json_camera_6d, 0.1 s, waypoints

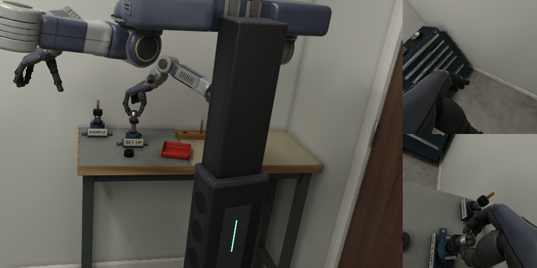R -260 -83 1678, -11 92 37, -96 -19 18, 19, tips 15 30 124, 24 64 125, 6 64 125, -10 42 56, -22 42 51. L -476 -148 1290, -8 87 49, 96 19 -19, 96, tips 15 12 123, 21 -106 124, 4 -106 125, -13 -107 122, -28 -104 102. Base. Camera 704, 11 -92 -37
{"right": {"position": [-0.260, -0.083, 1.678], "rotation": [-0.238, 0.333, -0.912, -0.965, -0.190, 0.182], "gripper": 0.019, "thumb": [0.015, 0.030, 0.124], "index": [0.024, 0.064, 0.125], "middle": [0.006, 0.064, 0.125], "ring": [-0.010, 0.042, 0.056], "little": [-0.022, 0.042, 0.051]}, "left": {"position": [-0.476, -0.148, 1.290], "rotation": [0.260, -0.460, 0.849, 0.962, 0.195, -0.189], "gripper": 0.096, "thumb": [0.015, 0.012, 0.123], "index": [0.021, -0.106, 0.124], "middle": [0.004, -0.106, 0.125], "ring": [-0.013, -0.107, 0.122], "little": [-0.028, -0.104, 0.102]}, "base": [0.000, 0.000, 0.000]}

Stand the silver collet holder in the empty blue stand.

{"right": {"position": [-0.260, -0.081, 1.679], "rotation": [-0.293, 0.320, -0.901, -0.950, -0.206, 0.236], "gripper": 0.004, "thumb": [0.016, 0.048, 0.118], "index": [0.022, 0.057, 0.123], "middle": [0.006, 0.054, 0.121], "ring": [-0.010, 0.042, 0.056], "little": [-0.021, 0.042, 0.051]}, "left": {"position": [-0.476, -0.148, 1.291], "rotation": [0.260, -0.460, 0.849, 0.962, 0.196, -0.188], "gripper": 0.096, "thumb": [0.015, 0.012, 0.123], "index": [0.021, -0.106, 0.124], "middle": [0.004, -0.106, 0.125], "ring": [-0.013, -0.107, 0.122], "little": [-0.028, -0.104, 0.102]}, "base": [0.000, 0.000, 0.000]}
